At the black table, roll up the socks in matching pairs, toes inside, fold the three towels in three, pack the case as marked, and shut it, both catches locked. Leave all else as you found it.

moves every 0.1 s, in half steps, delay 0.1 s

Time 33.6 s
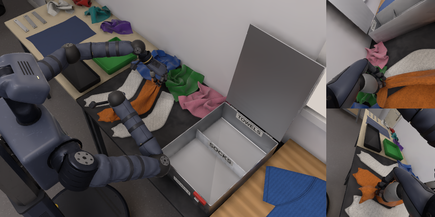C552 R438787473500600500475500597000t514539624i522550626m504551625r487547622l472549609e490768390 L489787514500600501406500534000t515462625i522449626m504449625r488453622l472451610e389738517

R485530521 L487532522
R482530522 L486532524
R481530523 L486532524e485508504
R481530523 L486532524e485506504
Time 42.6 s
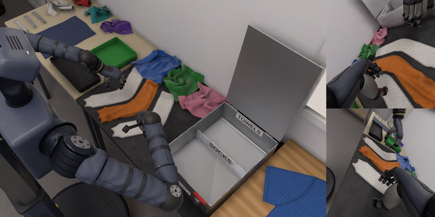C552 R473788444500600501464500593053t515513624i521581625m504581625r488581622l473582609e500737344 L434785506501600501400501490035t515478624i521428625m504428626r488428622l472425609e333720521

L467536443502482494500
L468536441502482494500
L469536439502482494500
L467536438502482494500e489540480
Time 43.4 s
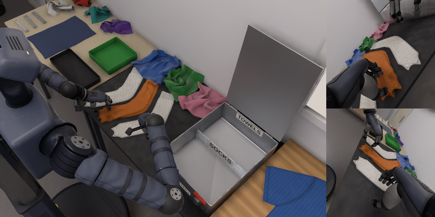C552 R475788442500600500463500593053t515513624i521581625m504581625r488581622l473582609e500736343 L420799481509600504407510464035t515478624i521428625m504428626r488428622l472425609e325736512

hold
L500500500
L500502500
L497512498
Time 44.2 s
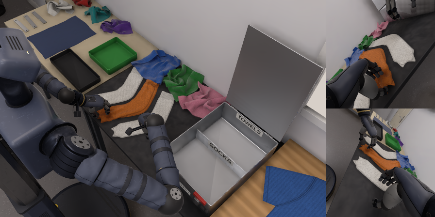C552 R475788442500600500463500593053t515513624i521581625m504581625r488581622l473582609e500736343 L418804479510599504408510463035t515478624i521428625m504428626r488428622l472425609e325739510

L498520499
L500516500
L500514500
L500510500
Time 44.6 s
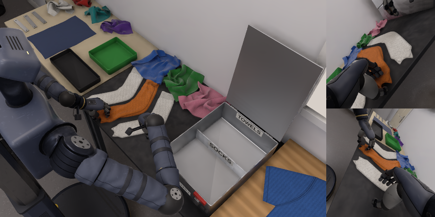C552 R475788442500600500463500593053t515513624i521581625m504581625r488581622l473582609e500736343 L418809478510599504408510463035t515478624i521428625m504428626r488428622l472425609e324741509

hold
hold
hold
L502506501t501496500i500504500m500506499r500505500l500505500
L503504502
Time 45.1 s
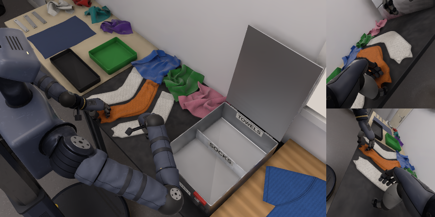C552 R475788442500600500463500593053t515513624i521581625m504581625r488581622l473582609e500736343 L418809478509599504408510463035t514478624i521428625m504428626r488428622l472426609e325741509

L505506503i500504500m500505500r500506500l500505500
L507504505t501496500i500504500m500504500r500505500l500505500
L507504505i500504500m500504500r500506500l500505500
L507504505t500496500i500504500m500505500r500506500l500505500
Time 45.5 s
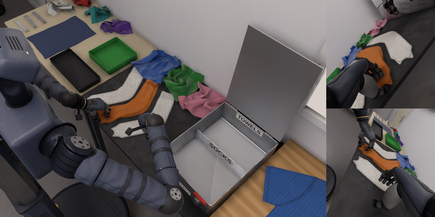C552 R475788442500600500463500593053t515513624i521581625m504581625r488581622l473582609e500736343 L419809478509599504408510463025t515475624i521434625m504435625r488436622l472433609e325741509

L505504503t500496500i500504500m500504500r500506500l500505500
L505504503t500495500i500504500m500504500r500506500l500505500
L507504505t500495500i500504500m500505500r500506500l500506500
L507504505t500495500i500504500r500506500l500506500
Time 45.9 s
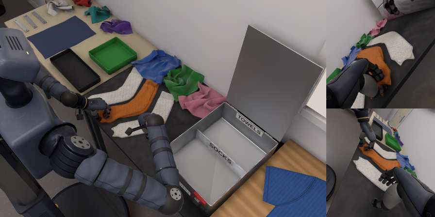C552 R475788442500600500463500593053t515513624i521581625m504581625r488581622l473582609e500736343 L420809479510599504408510463016t515471624i521439625m504441625r488443622l472440609e326742509

L505504503t500495500i500504500m500504500r500506500l500506500
L505504503t500495500i500504500m500504500r500506499l501506500
L505504503t500495500i500504500m500504500r500505499l501506500
L505504503t500495500i500504500m500504500
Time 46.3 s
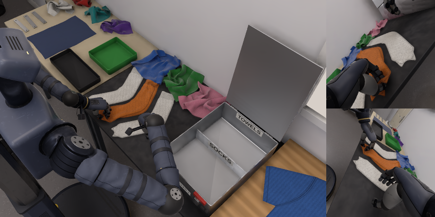C552 R475788442500600500463500593053t515513624i521581625m504581625r488581622l473582609e500736343 L421810479510599504408510463005t515465624i521445625m504446625r487451622l472447610e327742509

Lt500494500i500504500m500504501l500503500
Lt500494500i500505500m500504501
Lt500493499i500505499m500504500
Lt500491499i500506499m499500500
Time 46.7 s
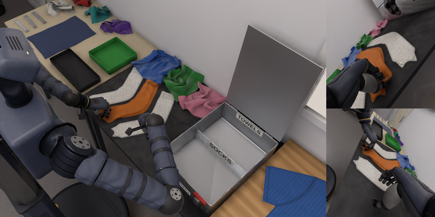C552 R475788442500600500463500593053t515513624i521581625m504581625r488581622l473582609e500736343 L422809480510599504408511463000t515463626i521448626m504451626r487453621l472451610e327742509

Lt501488496i499506498m500502499
Lt502476490i499512495m501506497
Lt504465484i498518492m501509496
Lt504464483i498518492
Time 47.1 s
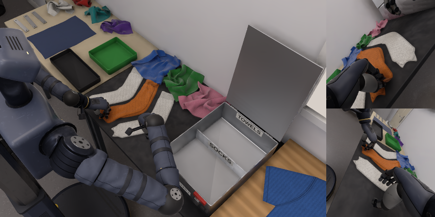C552 R475788442500600500463500593053t515513624i521581625m504581625r488581622l473582609e500736343 L422809480510599504408511463000t515462626i522450625m504451625r487453621l472451610e327742509

Lm501509496
L499498502498500506500m501509495
L503488502495500511500
L506480502494500513500e523484516
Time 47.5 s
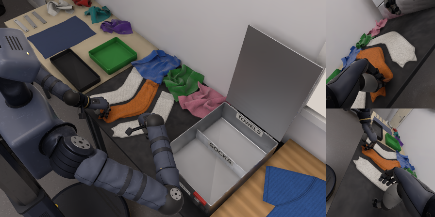C552 R475788442500600500463500593053t515513624i521581625m504581625r488581622l473582609e500736343 L422809480507600503407508463000t514461625i520449626m503452625r487453621l472451610e328742510

L506476502495500514500t505465483i499519491
L508476503496500517500
L511476505494500520500t505465483
L514476505490500522500
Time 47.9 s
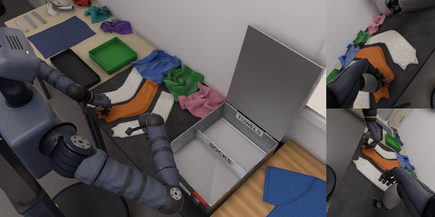C552 R475788442500600500463500593053t515513624i521581625m504581625r488581622l473582609e500736343 L423804480496600499407496463000t514460625i520448626m502452625r487453621l472451610e333739513

L514478505491500520500
L509486504495500514500
L503494502498500506500
R498500499
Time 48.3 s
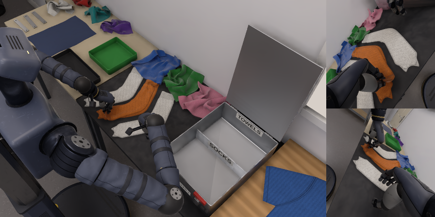C552 R475788442500600500463500593053t515513624i521581625m504581625r488581622l473582609e500736343 L425800481484599494408483464000t514460625i520448626m502452625r487453621l472451610e340737516

hold
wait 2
L498500499
L496498499
hold
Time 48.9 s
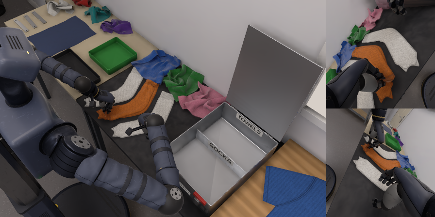C552 R475788442500600500463500593053t515513624i521581625m504581625r488581622l473582609e500736342 L425800481484599494408483464000t514460625i520448626m502452625r487453621l472451610e340737516

hold
hold
hold
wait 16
L500506510503500492500
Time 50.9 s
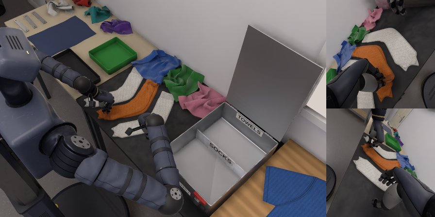C552 R475788442500600500463500593053t515513624i521581625m504581625r488581622l473582609e500736342 L424800481484599494408483464000t514460625i520448626m502452625r487453621l472451610e340737516

L501514520506500485500
L501516523508500481500
L501514523508500481500
L501516523506500480500
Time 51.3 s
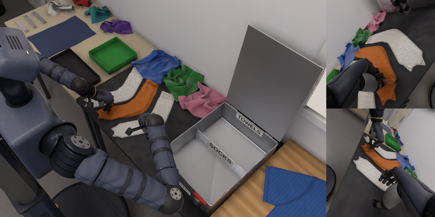C552 R475788442500600500463500593053t515513624i521581625m504581625r488581622l473582609e500736342 L425803485494600498407494463000t514460625i520448626m502452625r487453621l472451610e335737515

L501518523506500480500
L500518514
L499518504
L500520500
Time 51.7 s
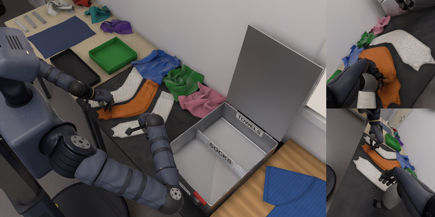C552 R475788442500600500463500593053t515513624i521581625m504581625r488581622l473582609e500736342 L426806489505600502407505463000t514460625i520448626m502452625r487453621l472451610e330737513

L500518497
L495512494
L488506489
L483504486500500500500
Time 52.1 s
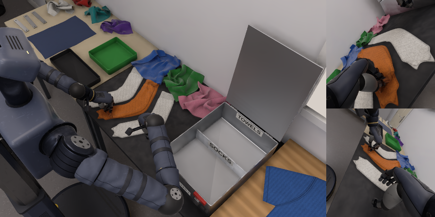C552 R475788442500600500463500593053t515513624i521581625m504581625r488581622l473582609e500736342 L425809488505600502407505463000t514460625i520448626m502452625r487453621l472451610e330739512

L482504487
L482506487e493498500
L482504487
L487498491
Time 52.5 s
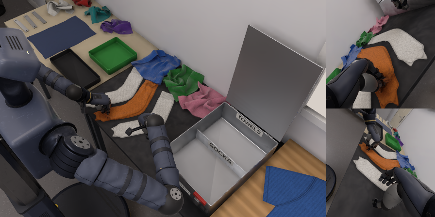C552 R475788442500600500463500593053t515513624i521581625m504581625r488581622l473582609e500736342 L422809486506600502407506463000t514460625i520448626m502452625r487453621l472451610e328739512

L493494495
hold
hold
hold
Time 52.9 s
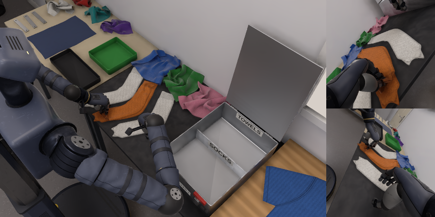C552 R475788442500600500463500593053t515513624i521581625m504581625r488581622l473582609e500736342 L421808485505600502407505463000t514460625i520448626m502452625r487453621l472451610e327738512

hold
L498500499t504470486i499517493m503506497r500498501l500498500
L495500497t502488494i500502499m502497499r499489502l497491501
L492500497t501509499i501489500m500485500r499479502l499482501
L492500497t500517500i501485500m500482500r500485500l500482500
L494500498t500519500i500484499m500484500r501493499
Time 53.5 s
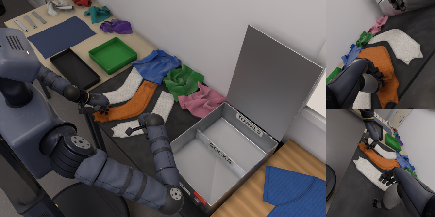C552 R475788442500600500463500593053t515513624i521581625m504581625r488581622l473582609e500736342 L420808484505600502407505463000t515459624i521445626m504446625r487442623l470442611e326738512

L494500498t500510500i500491499m501492500r501495499l502494499
L494500498i500497499l501497499
L494500498
L492500497
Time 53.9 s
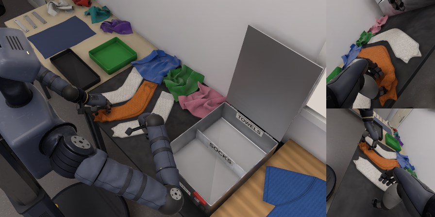C552 R475788442500600500463500593053t515513624i521581625m504581625r488581622l473582609e500736342 L419808484505600502407505463031t515476624i521430625m504431625r488431622l473429609e325737511

hold
L497500498t500499500r500502500l500502500
Lt500495499i500502500m500501500r500505500l500504500
Lt500493499i500503500
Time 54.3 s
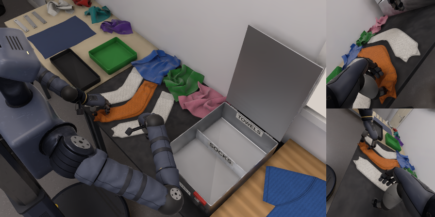C552 R475788442500600500463500593053t515513624i521581625m504581625r488581622l473582609e500736342 L418808483505600502407505463030t515476624i521430625m504431625r488431622l472429609e324737511

hold
Lm500501500r500502500l500502500
Ll500502500
Lt500502501l500502500
L498508499501500498500r500501500
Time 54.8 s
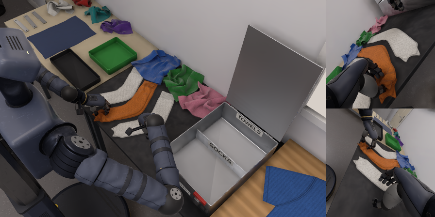C552 R475788442500600500463500593053t515513624i521581625m504581625r488581622l473582609e500736342 L418808483505600502407505463022t515469623i521433625m504432625r488436622l472434609e324737511

L495514497502500497500m500501500l500501500
L495512497r500502500l500501500
Lt500501500l500501500
hold
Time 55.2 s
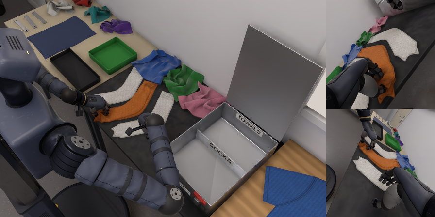C552 R475788442500600500463500593053t515513624i521581625m504581625r488581622l473582609e500736342 L417809483507600503407507463023t515471624i521433625m504433625r488437622l472435609e324738510

hold
L502504501t501495499i500503500m500502500
L503504502t502485496i500508498m500505499
L505504503t503475491i499514496m500508498
L505504503t503476490i499514495m500508497r500501500l500502500
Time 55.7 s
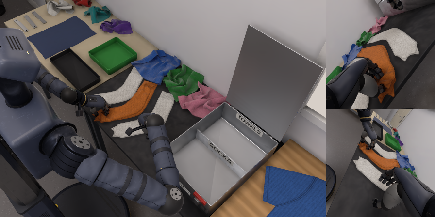C552 R475788442500600500463500593053t515513624i521581625m504581625r488581622l473582609e500736342 L418810483507600503407507463014t516465622i521436625m504435625r488438622l472436609e324738510

L505502503t502485494m500506499r500502500l500503500
L503500502t502486494i500510497m500505499r500503500l500503500
L505502503t502486494i500511497l500502500
L506502502t502484493i500513496m500506498r500503500l500503500
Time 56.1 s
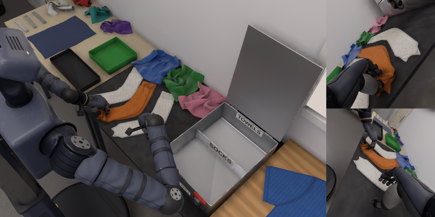C552 R475788442500600500463500593053t515513624i521581625m504581625r488581622l473582609e500736342 L418810484507600503407507463000t516455620i520440624m504441624r488440622l472438609e325739511

L506502502
L505502503t502483492i499514495m500506498r500502500l501502500
L505502503i499515495m500506498r500502500l501502500
L505502503m501507498
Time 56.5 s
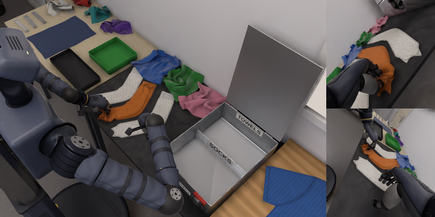C552 R475788442500600500463500593053t515513624i521581625m504581625r488581622l473582609e500736342 L420810484507600503407507463000t517455620i521440624m504442624r488443622l472441609e325739511

L505504503t502482491r500502499
L505504503t502481491i499516494l500501500
Lr500501500
L503504502m500507497l500501500
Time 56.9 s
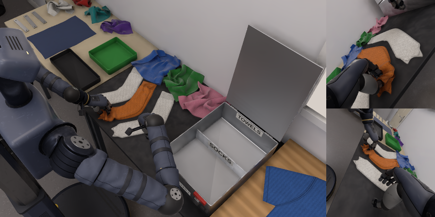C552 R475788442500600500463500593053t515513624i521581625m504581625r488581622l473582609e500736342 L421810484507600503407507463000t517455621i521441625m505443624r488446621l473443609e326739511

Lt502480490r500501500l500501500
hold
L499504502
L499502502
L500494503498500503500
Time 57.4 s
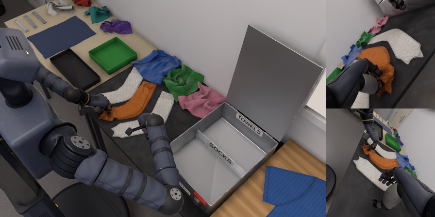C552 R475788442500600500463500593053t515513624i521581625m504581625r488581622l473582609e500736342 L421810484507600503407507463000t516455621i520441625m504443624r488447621l473444609e326739511

L503486502497500508500i500517494
L505478503496500509500l500501500
L508476503496500509500m500508497r500501500
L510478502494500515500
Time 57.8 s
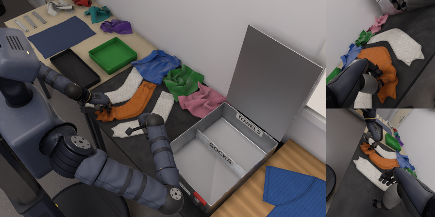C552 R475788442500600500463500593053t515513624i521581625m504581625r488581622l473582609e500736342 L421806485502600500407502463000t517455621i522441626m504443624r488447621l473445609e328738512

L514480505491500523500t501479490i498517493
L517482507491500528500r500501500l500501500e553486522
L515482506492500526500i498518493
L509488504494500515500
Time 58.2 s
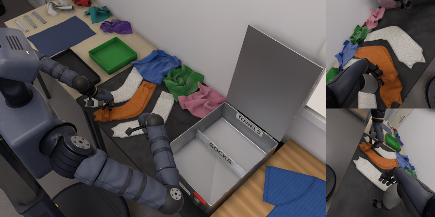C552 R475788442500600500463500593053t515513624i521581625m504581625r488581622l473582609e500736342 L424802486485599494408484463000t517454621i522441626m504446624r488448621l473446609e336736516

Lm501506498
hold
L500500500500500500500t501479489r500501500l500501500
L500500500m500506497
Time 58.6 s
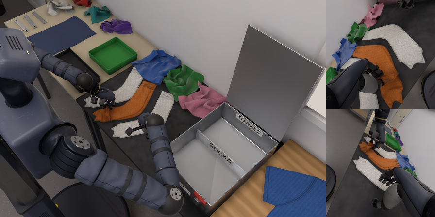C552 R475788442500600500463500593053t515513624i521581625m504581625r488581622l473582609e500736342 L424801486481598492409480464000t518454621i522441626m505446624r488448621l473446609e339735517

L500500500501500498500
L492504497505500489500
L483510493509500480500
L477514491510500475500
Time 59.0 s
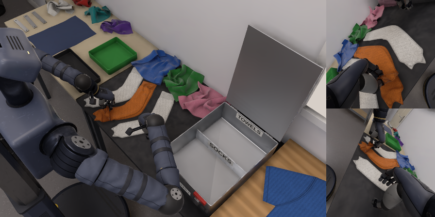C552 R475788442500600500463500593053t515513624i521581625m504581625r488581622l473582609e500736342 L424802486486599495408485463000t517454621i522441626m504446624r488449621l472447609e338735517

L477512491509500472500
L479512492509500472500
L481514492510500475500
L487516494506500485500
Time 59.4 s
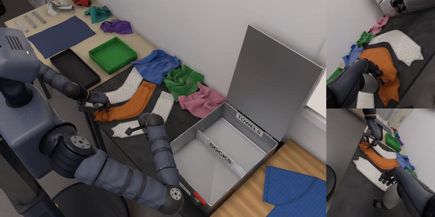C552 R475788442500600500463500593053t515513624i521581625m504581625r488581622l473582609e500736342 L420805484505600502407506463000t518454621i522441626m504446624r488449621l472447609e327736513

L493518495
L498520499
L498520499
L493514495
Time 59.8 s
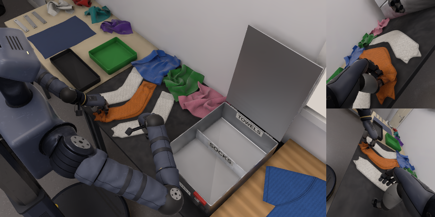C552 R475788442500600500463500593053t515513624i521581625m504581625r488581622l473582609e500736342 L419808483510599504408511463000t518454621i522441626m504446624r488449621l472447609e323738510

L489504492
L485500490
L484502489
L485502490
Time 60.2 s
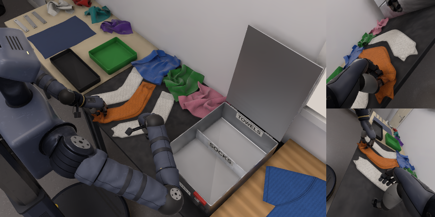C552 R475788442500600500463500593053t515513624i521581625m504581625r488581622l473582609e500736342 L416809482510599504408511463000t518454621i522441626m504446624r488449621l472447609e322738510

L485502490
L485502490
L485502490
L484502491
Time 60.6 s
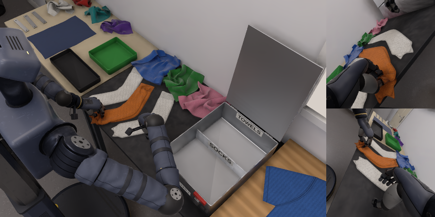C552 R475788442500600500463500593053t515513624i521581625m504581625r488581622l473582609e500736342 L413809480510599504408511463000t518454621i522441626m504446624r488449621l472447609e320738509

L487500491
L489492492
L489486495
L487490494
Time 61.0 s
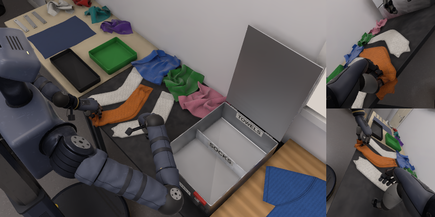C552 R475788442500600500463500593053t515513624i521581625m504581625r488581622l473582609e500736342 L411808478510599504408511463000t518454621i522441626m504446624r488449621l472447609e318737508

L485496490e494492501
L482498487
L482498490
L489500492
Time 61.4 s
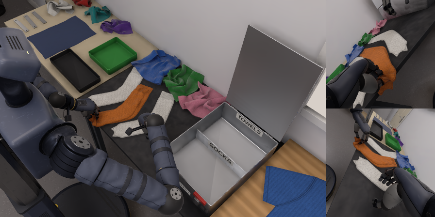C552 R475788442500600500463500593053t515513624i521581625m504581625r488581622l473582609e500736342 L407807476510599504408511463000t518454621i522441626m504446624r488449621l472447609e316735508

hold
hold
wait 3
L494500498501500498500t501483492i498515494m500503498r500497501l499497501
L491500496501500496500t499503500i499500499m500491501r500491501l498490502
